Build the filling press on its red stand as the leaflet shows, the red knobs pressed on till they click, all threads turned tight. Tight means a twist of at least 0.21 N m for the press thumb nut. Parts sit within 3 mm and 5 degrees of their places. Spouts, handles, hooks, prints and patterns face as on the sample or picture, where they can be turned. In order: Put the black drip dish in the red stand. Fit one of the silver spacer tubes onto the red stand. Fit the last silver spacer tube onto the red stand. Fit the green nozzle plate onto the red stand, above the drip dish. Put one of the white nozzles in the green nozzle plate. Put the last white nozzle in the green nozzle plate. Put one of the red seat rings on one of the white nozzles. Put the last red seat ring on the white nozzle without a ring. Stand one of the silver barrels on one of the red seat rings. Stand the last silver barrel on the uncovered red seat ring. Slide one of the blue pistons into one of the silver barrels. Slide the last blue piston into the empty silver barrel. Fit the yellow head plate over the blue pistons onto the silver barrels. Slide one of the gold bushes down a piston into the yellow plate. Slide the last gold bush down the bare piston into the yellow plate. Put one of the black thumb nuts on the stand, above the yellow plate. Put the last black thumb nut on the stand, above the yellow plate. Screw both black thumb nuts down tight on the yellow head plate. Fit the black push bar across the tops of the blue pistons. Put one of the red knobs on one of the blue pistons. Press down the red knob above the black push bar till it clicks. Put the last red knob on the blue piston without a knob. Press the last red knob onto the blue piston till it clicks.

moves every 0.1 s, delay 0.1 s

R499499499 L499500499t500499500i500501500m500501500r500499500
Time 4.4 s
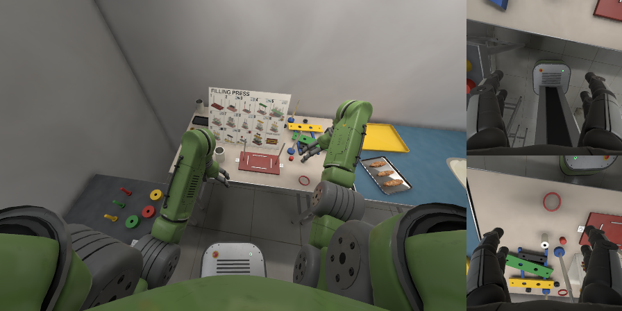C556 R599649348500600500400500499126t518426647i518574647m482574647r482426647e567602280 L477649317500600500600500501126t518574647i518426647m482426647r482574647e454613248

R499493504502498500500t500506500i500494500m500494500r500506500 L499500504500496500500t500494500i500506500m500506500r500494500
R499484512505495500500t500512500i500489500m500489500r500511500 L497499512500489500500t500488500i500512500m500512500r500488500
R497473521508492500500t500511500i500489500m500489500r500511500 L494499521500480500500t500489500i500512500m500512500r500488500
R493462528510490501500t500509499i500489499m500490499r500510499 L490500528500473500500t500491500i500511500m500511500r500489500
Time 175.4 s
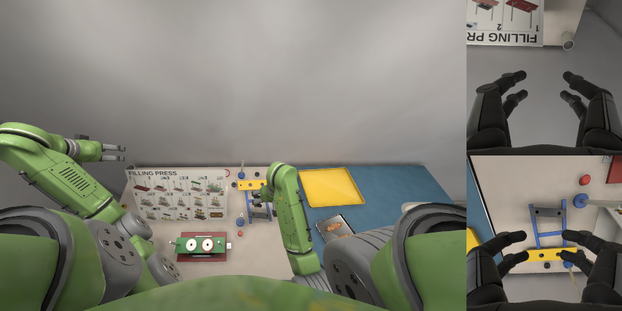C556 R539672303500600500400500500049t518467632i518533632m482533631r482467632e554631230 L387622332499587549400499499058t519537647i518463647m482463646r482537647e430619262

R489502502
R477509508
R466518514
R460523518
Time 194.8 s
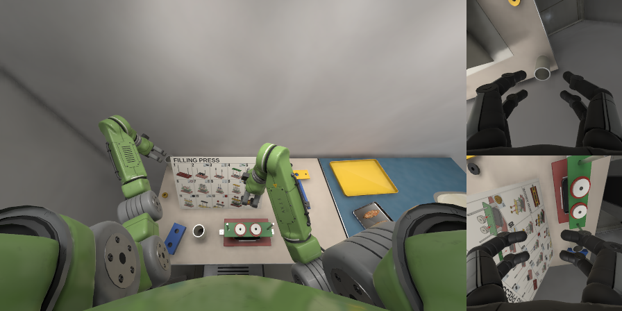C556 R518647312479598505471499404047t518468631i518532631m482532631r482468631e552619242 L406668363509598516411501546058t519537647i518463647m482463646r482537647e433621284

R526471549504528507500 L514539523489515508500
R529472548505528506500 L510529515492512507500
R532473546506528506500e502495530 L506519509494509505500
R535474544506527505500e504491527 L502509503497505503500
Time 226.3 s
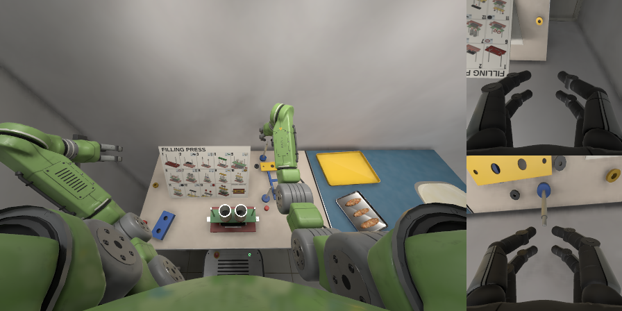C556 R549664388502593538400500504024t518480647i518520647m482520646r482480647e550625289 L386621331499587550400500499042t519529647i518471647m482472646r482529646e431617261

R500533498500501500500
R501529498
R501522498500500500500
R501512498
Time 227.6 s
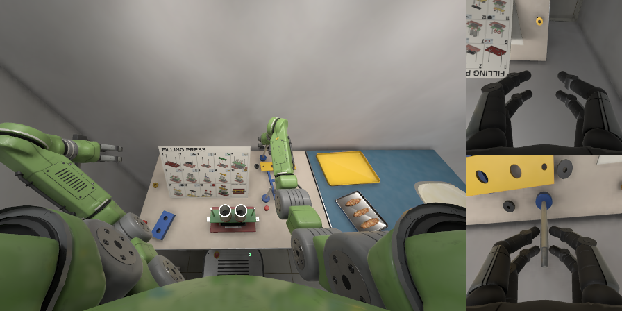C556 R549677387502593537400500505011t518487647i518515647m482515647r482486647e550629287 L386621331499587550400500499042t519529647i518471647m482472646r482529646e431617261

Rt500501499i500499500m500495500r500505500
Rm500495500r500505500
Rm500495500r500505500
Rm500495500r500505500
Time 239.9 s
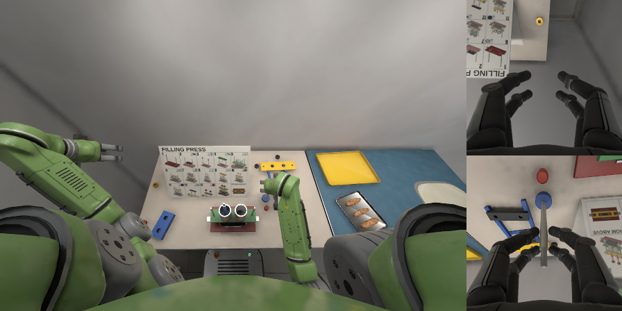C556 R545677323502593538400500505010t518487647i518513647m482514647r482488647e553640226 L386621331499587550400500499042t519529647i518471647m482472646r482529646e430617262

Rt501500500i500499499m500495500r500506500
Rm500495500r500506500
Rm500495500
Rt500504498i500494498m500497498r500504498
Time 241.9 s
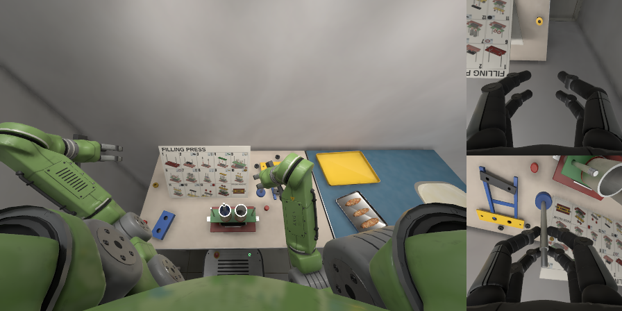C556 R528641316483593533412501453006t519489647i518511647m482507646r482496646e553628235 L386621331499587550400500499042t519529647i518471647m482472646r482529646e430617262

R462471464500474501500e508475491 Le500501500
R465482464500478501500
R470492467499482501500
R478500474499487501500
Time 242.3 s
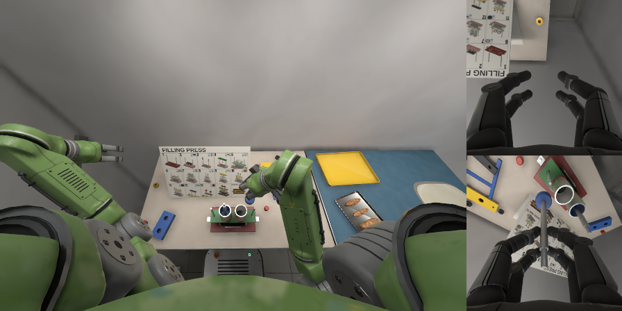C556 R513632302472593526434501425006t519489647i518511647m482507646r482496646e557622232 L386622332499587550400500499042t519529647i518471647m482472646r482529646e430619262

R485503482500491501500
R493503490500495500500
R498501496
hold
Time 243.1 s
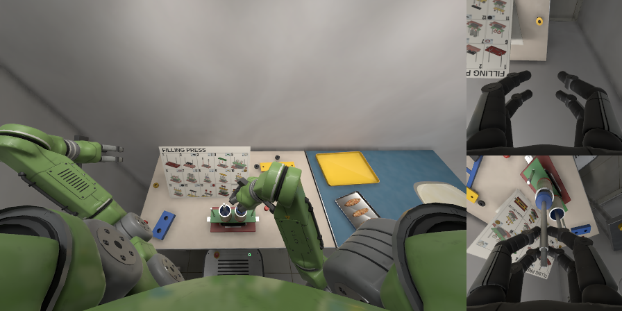C556 R507634295469593521442499418006t519489647i518511647m482507646r482496646e559624231 L386622332499587550400500499042t519529647i518471647m482472646r482529646e430618262

hold
hold
hold
hold
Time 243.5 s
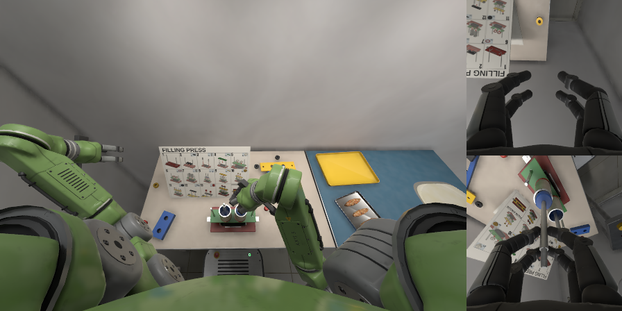C556 R507635295468592521442499418006t519489647i518511647m482507646r482496646e559625230 L386622332499587550400500499042t519529647i518471647m482472646r482529646e430618262

R501501499
R501502499501500500500
R501504499
R500505499
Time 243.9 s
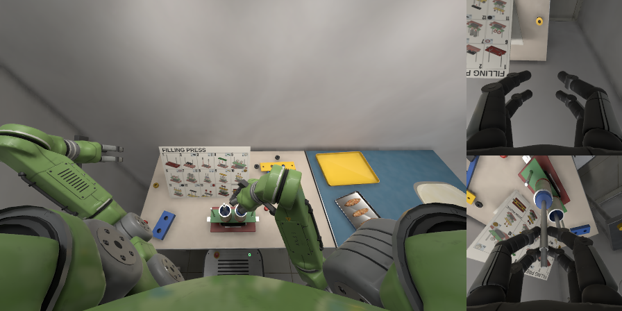C556 R507636295468592522442499418006t519489647i518511647m482507646r482496646e560626230 L386622332499587550400500499042t519529647i518471647m482472646r482529646e430618262

R501505499
R501504499
hold
hold
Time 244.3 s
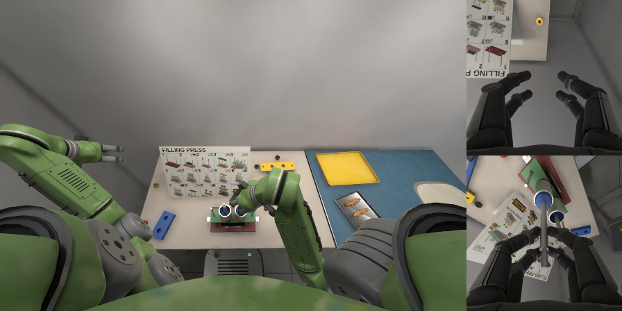C556 R507638295468592522442499418006t519489646i518511647m482507646r482496646e560627230 L386622332499587550400500499042t519529647i518471647m482472646r482529646e430618262

R501514499
R501527499
R501533499
R501534499
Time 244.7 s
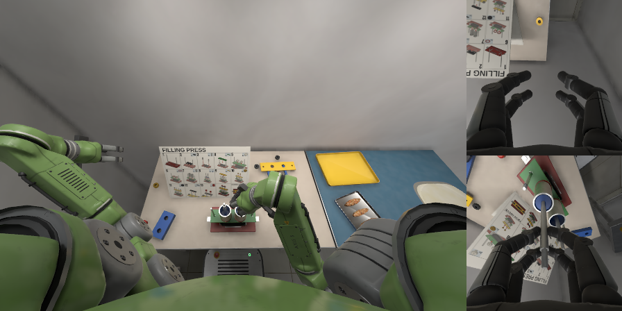C556 R507645295468592522442500418006t519489646i518511647m482507646r482496646e562632228 L386622332499587550400500499042t519529647i518471647m482472646r482529646e430618262

R501529499
R501520499
R501511499
hold
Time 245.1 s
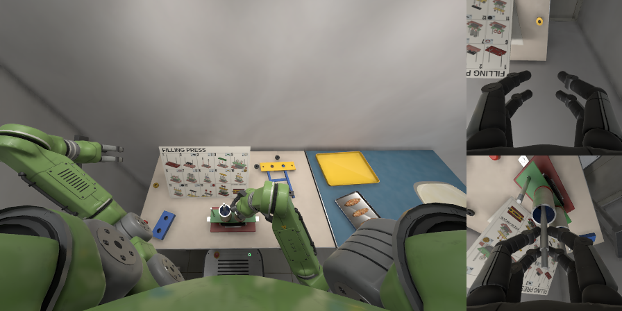C556 R507655295468592522442499418006t519489646i518511647m482507646r482496646e563635224 L386622332499587550400500499042t519529647i518471647m482472646r482529646e430618262

hold
R501500499
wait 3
R501499499
hold
hold
Rm500485492r500515491
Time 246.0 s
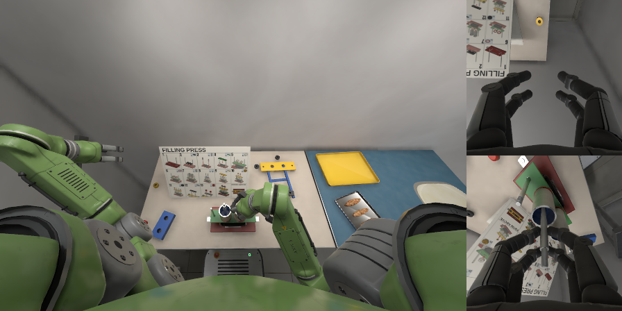C556 R507655294468592522442499418007t519488647i518512647m482507646r482495646e563635224 L386622332499587550400500499042t519529647i518471647m482472646r482529646e430618262

Ri500482492m500486493r500514492
Rt500506498i500491497m500494497r500506497
Rt500499500i500499500m500502500r500498500
Ri500501500m500504500r500497500
Rt500499500i500502500m500504500r500496500
Rt500498499i500502499m500504500r500496500
Rt500497499i500503499m500504500r500496500
Rt500494500i500505500m500507501r500490501
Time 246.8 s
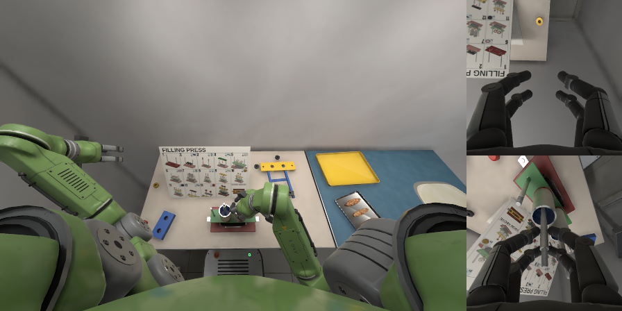C556 R507655294468592522442499418011t519486646i518514647m482512645r482491646e563635224 L386622332499587550400500499042t519529647i518471647m482472646r482529646e430618262

Rt500496500i500504500m500507501r500491501
Rt500498500m500505501
hold
hold
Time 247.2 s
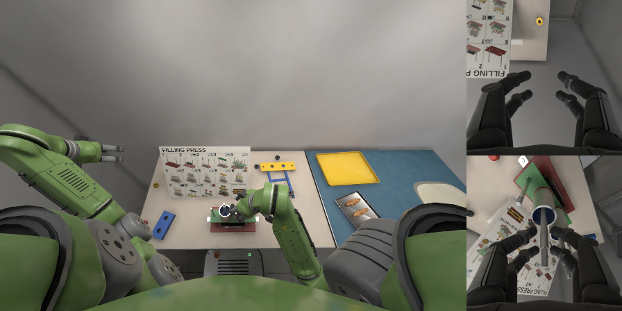C556 R507655294468592522442499418020t519482646i518518647m482518646r482482647e563635224 L386622332499587550400500499042t519529647i518471647m482472646r482529646e430618262

R509493494
R517485488
R522480484
R525478484t500497500i500503500m500503500r500497500
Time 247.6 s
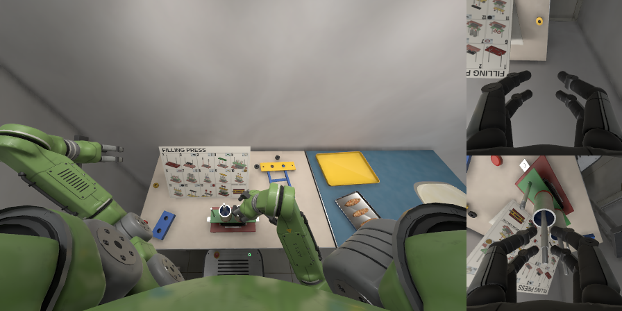C556 R512651291468592522442499418020t519482646i518518647m482518647r482482647e565631218 L386622331499587550400500499042t519529647i518471647m482472646r482529646e430618262

R529479492499498498500t500491500i500509500m500509500r500491500
R532484505497495495500t500497500i500503500m500503500r500497500
R530498528496493493500t500494500i500506500m500506500r500494500
R526512548495492492500t500491500i500509500m500509500r500491500
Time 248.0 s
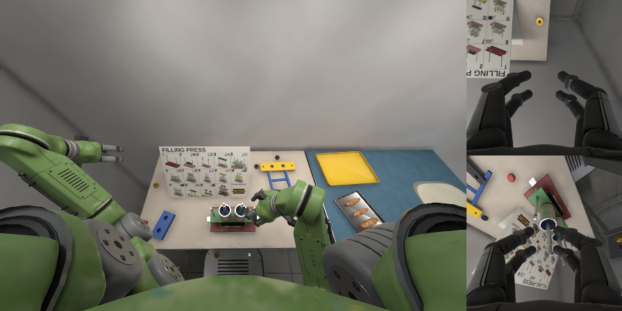C556 R524643291471594518446500416031t519476646i518523647m482524647r482476647e556623218 L386622332499587550400500499042t519529647i518471647m482472646r482529646e430619263

R524520557496491492500t500485500i500515500m500515500r500485500
R523523558497492492500t500486500i500515500m500515500r500485500
R523524557498492493500
R523525555499492493500
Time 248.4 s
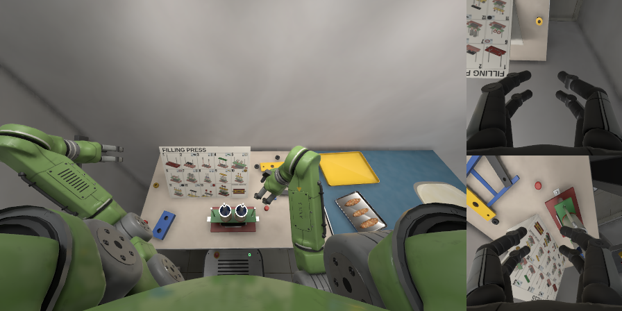C556 R535652314480598508458498409060t519461646i518538647m482538647r482462647e551621241 L386622331499587550400500499042t519529647i518471647m482472646r482529646e431618262

R523526554499492493500
R523527553500492494500
R524528552500492494500i500501500
R525530552500491494500
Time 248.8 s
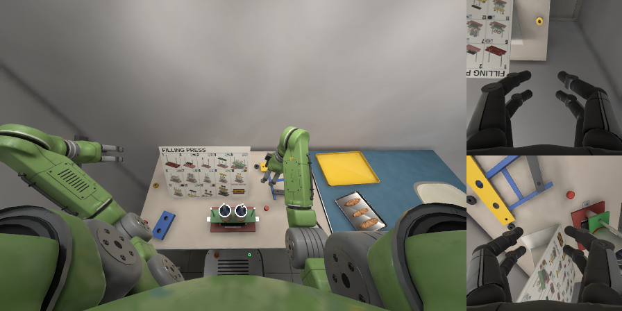C556 R545664337487599502469498405065t519459646i518541647m482541647r482459647e552622264 L386622331499587550400500499042t519529647i518471647m482472646r482529646e430618262

R526531550501490494500
R528533547501490495500
R530536543502489495500
R530538537502488496500
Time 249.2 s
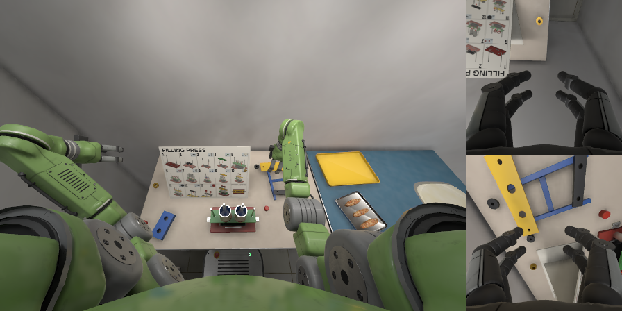C556 R557678358495600498484498401066t519459646i518541647m482541647r482459647e555621284 L386622331499587550400500499042t519529647i518471647m482472646r482529646e430618261

R526538526502488497500
R522536516503489497500
R515530506503491498500
R509522500502494499500
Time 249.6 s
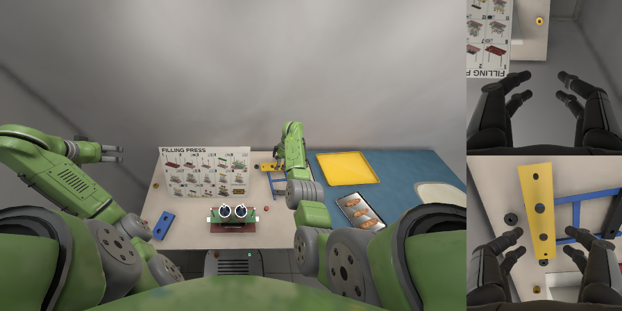C556 R568694368499600499501499400066t519459646i518541647m482541647r482459647e558622292 L386622331499587550400500499042t519529647i518471647m482472646r482529646e430618261

R503511498501497499500
R500503499
hold
hold
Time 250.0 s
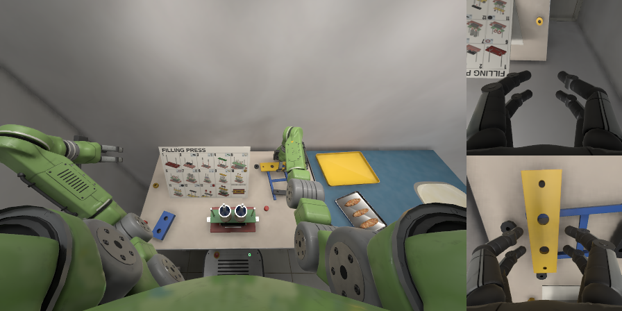C556 R569699368500600499505500400066t519459646i518541647m482541647r482459647e558623293 L386622331499587550400500499042t519529647i518471647m482472646r482529646e430618261

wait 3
R500499499
hold
hold
R500506499501499500500
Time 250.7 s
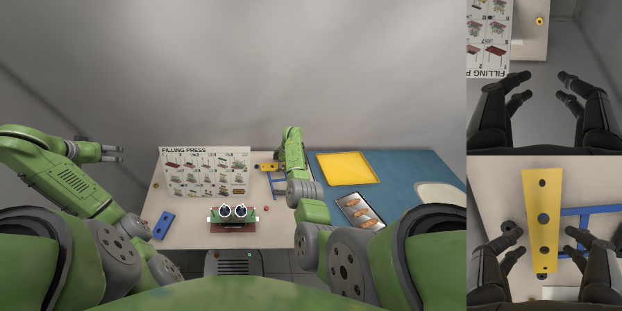C556 R569699368500600500505500400066t519459646i518541647m482541647r482459647e558623292 L386622331499587550400500499042t519529647i518471647m482472646r482529646e430618261

R500512499
R500513499
R500511499
R500506499
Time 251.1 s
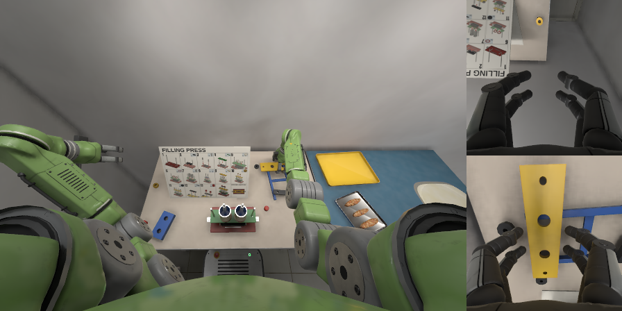C556 R569704368500600500505500400066t519459646i518541647m482541647r482459647e558624293 L386622331499587550400500499042t519529647i518471647m482472646r482529646e430618261

hold
hold
R500499499t500503500i500497500m500497500r500503500
Rt500505500i500492500m500492500r500508500
Ri500490500m500495500r500505500
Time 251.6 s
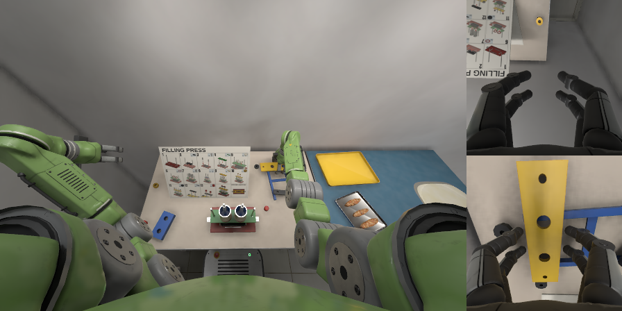C556 R569705368500600500506501400064t519460646i518540647m482540647r482460647e558624293 L386622331499587550400500499042t519529647i518471647m482472646r482529646e430618261

Rt500505500i500495500m500495500r500505500
Rt500505500i500501500m500495500r500501500
Rt500504500i500493499m500493499r500507499
Rt500512498i500478495m500480496r500520496
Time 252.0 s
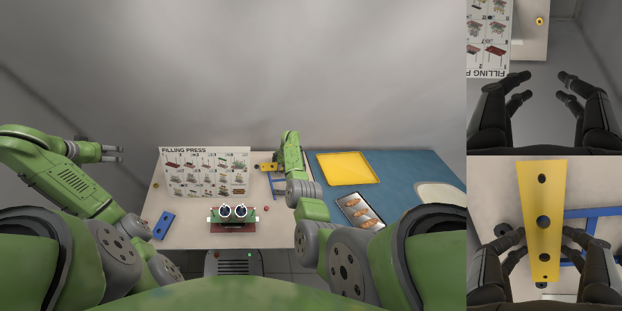C556 R569705368500600500506501400055t519465647i518536647m482535647r482464647e558624293 L386622331499587550400500499042t519529647i518471647m482472646r482529646e430618261

Rt500521494i500466489m500469490r500532490
Rt500524493i500465488m500466488r500535488
Rm500467489
Rr500534489
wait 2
R498487501
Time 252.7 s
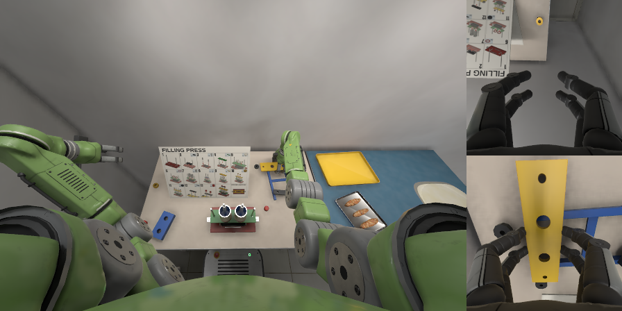C556 R569705368500600500506501400051t519466646i518533646m482533646r482466646e558624293 L386622331499587550400500499042t519529647i518471647m482472646r482529646e430618261

R494473503
R483462509
R472457514499501500500
R465453517
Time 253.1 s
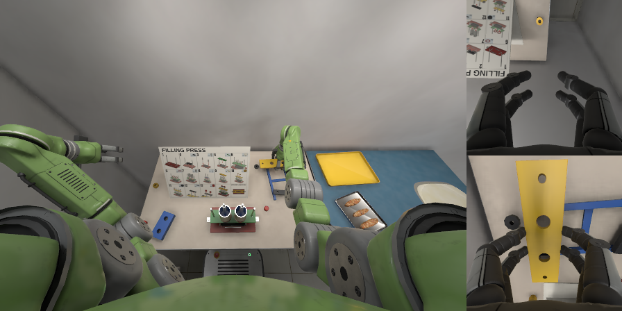C556 R563693371500600501505501400051t519466646i518533646m482533646r482466646e555620295 L386622331499587550400500499042t519529647i518471647m482472646r482529646e430618261

R462453515
R460453512
R460453510500501500500
R459453506
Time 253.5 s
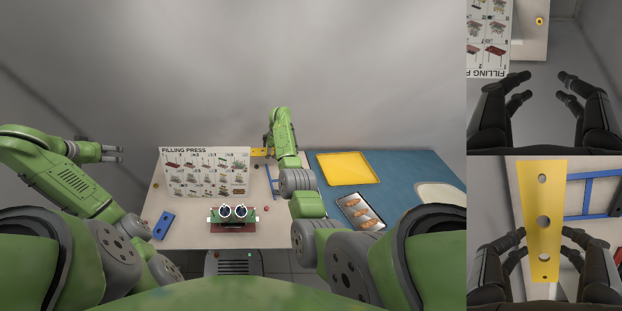C556 R547673377500600500504500400051t519466646i518533646m482533646r482466646e548611300 L386622331499587550400500499042t519529647i518471647m482472646r482529646e431618261

R458454503
R456456500
R455457497500501501500
R454459492
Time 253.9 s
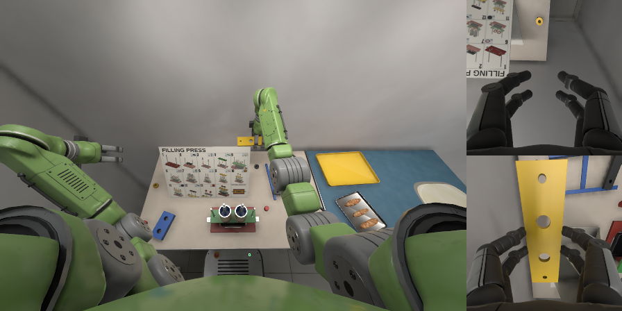C556 R528654379500600500503500400051t519466646i518533646m482533646r482466646e540602303 L386622331499587550400500499042t519529647i518471647m482472646r482529646e430618261

R453462487
R452465481
R453469476499501500500
R454475470
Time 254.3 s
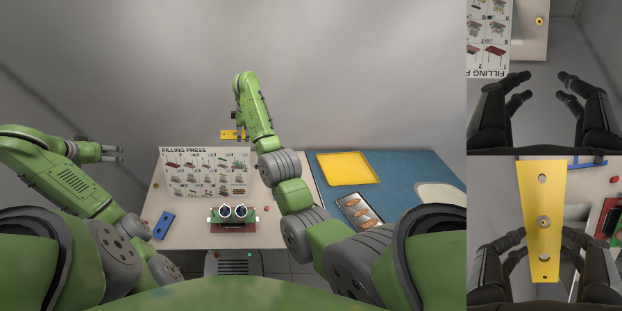C556 R507638372500600501502501400051t519466646i518533646m482533646r482466646e530594300 L386622331499587550400500499042t519529647i518471647m482472646r482529646e431618261

R456480466e481487484 Le500501501
R463488465
R471494468
R479499474499501501500
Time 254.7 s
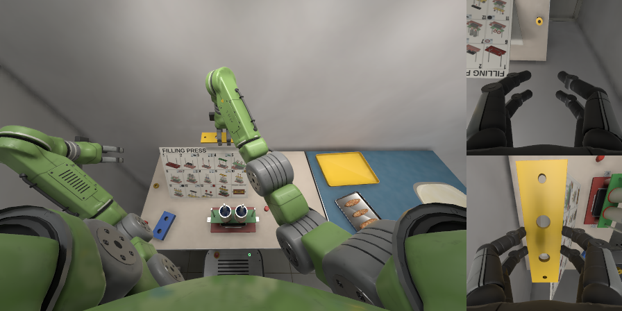C556 R489632359500600500502500400051t519466646i518533646m482533646r482466646e524593293 L386623331499587550400500499042t519529647i518471647m482472646r482529646e431619261

R487500481
R495500490
hold
hold
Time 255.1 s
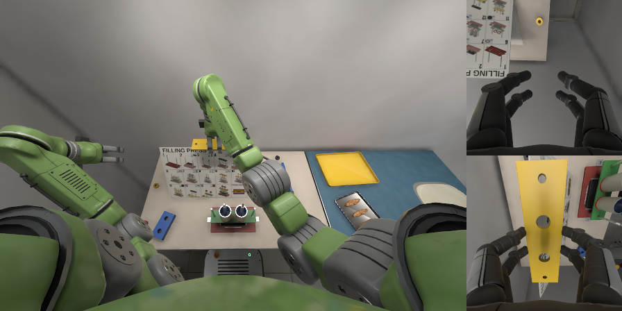C556 R483632353500600500501500400051t519466646i518533646m482533646r482466646e522593290 L386623331499587550400500499042t519529647i518471647m482472646r482529646e431619261

R501499499
hold
B494498500
B482495500
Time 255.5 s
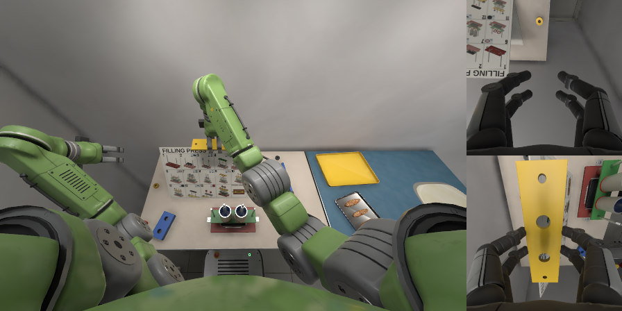C556 R483632352500600500501500400051t519466646i518533646m482533646r482466646e523593289 L386623331499587550400500499042t519529647i518471647m482472646r482529646e431619260

B469491500
R504495492501500500500 B459487500
R504495490 B450484500
B444482500
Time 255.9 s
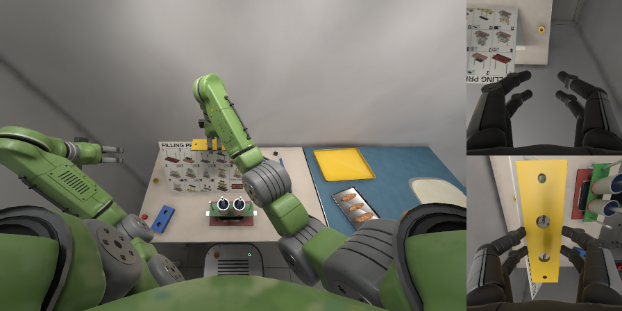C557 R484632351500600499501499400051t519466646i518533646m482533646r482466646e525593283 L387623329499587550400500499042t519529647i518471647m482472646r482529646e433619255

B441482500
B440482501
B442482501
B447484500
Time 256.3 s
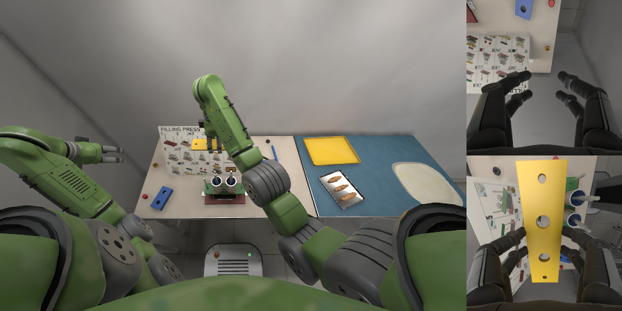C556 R483632353500600500501500400051t519466646i518533646m482533646r482466646e523593288 L386623331499587550400500499042t519529647i518471647m482472646r482529646e431619259

B455486500
B464489500
B475492500
B487496500
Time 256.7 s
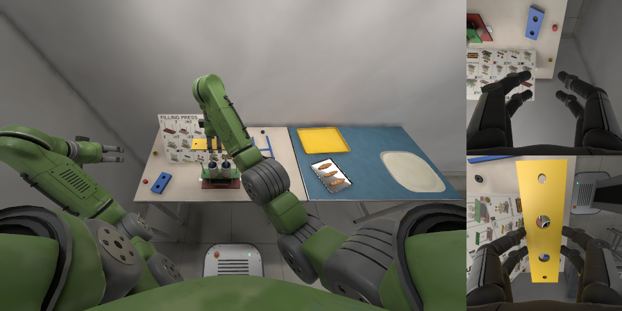C556 R483632354500600500501500400051t519466646i518533646m482533646r482466646e522593292 L386623332499586550400500499042t519529647i518471647m482472646r482529646e430620263

hold
hold
hold
hold
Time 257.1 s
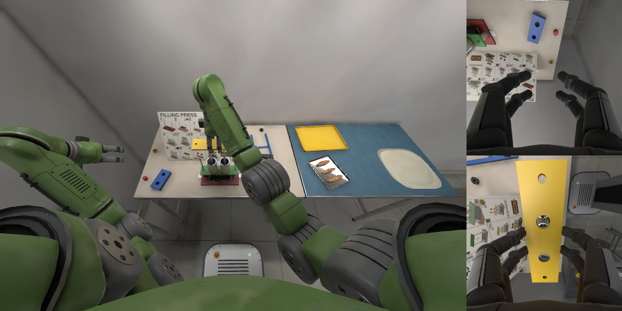C556 R483632353500600500501500400051t519466646i518533646m482533646r482466646e522593290 L386623331499587550400500499042t519529647i518471647m482472646r482529646e431619261

hold
hold
hold
hold
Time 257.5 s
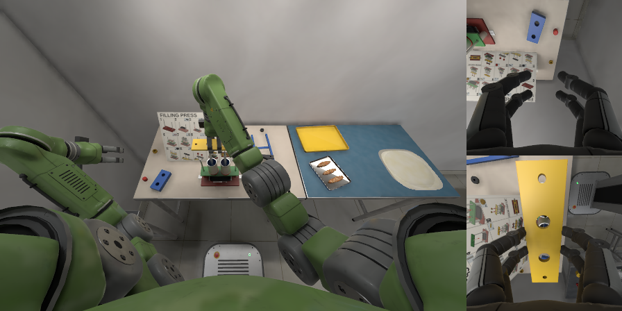C556 R483632352500600500501500400051t519466646i518533646m482533646r482466646e522593290 L386623331499587550400500499042t519529647i518471647m482472646r482529646e431619261

hold
R500502501
R499510501e499504500
R498519501e499508500
